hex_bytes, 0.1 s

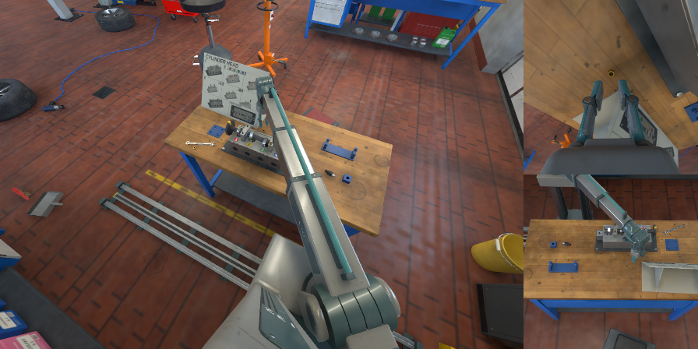R 12 715 754, 0 100 0, -90 0 -43, 26. Base. Head 27 60. Camera 777, 0 87 50, 100 0 0

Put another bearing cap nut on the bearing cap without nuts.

8198058A88008017A7BB8800800800800800
